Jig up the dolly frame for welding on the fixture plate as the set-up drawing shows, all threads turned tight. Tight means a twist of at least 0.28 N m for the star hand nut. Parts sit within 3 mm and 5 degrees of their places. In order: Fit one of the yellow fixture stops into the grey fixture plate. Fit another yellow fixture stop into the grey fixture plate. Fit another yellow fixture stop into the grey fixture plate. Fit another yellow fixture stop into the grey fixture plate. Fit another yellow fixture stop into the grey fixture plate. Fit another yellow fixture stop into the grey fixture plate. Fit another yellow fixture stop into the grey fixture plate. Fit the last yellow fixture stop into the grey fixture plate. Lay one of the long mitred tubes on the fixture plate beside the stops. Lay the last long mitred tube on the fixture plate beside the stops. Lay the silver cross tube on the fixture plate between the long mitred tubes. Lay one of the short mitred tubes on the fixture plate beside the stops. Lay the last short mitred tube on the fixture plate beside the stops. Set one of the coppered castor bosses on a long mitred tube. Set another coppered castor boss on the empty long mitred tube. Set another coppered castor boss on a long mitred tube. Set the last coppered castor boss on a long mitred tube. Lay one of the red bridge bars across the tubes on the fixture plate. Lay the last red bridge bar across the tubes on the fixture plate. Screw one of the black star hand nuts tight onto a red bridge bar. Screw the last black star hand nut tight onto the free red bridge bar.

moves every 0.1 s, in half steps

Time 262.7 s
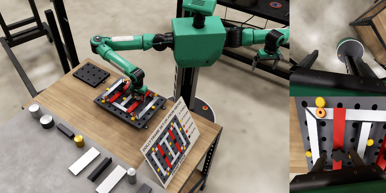C548 R478830541500600501405500532064e416768609 L665772546500600500400500495110e735749598

R499500503500396500500
R501498502500414500500
R501498502500438500460
R501498502500480500460
R499498503500522500460
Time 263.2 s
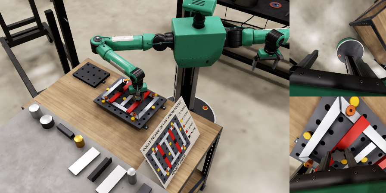C548 R478830541500600501402500482037e416768609 L665772546500600500400500495110e735749598

R499498503500564500460
R502498504500594500500
R501498502500606500500
R501498502500608500500
R501498502500610500500
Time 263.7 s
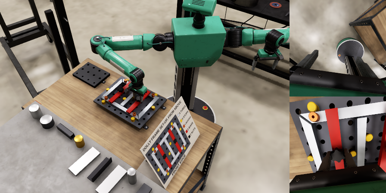C548 R478830541500600501423499564036e416767609 L665772546500600500400500495110e735749598

R501498502500606500500
R501498502500608500500
R501498502500608500500
R501498502500608500500
R501498502501608502500
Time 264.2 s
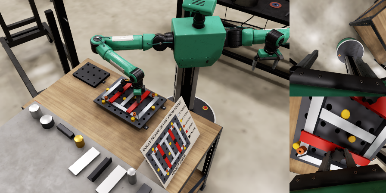C548 R478830541500600501513499599036e416767609 L665772546500600500400500495110e735749598

R503498501501608502500
R503498501500606500500
R503498501500608500500
R501498502500608500500
R501498502500606500500
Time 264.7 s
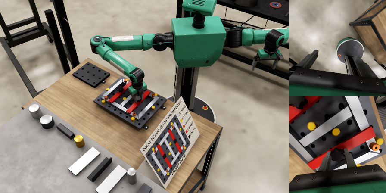C548 R478831541500600501590500543036e416768609 L665772546500600500400500495110e735749598

R501498502500606500500
R503496501498608501500
R503496501501608502500
R501496502501608502500
R501496502501608502500
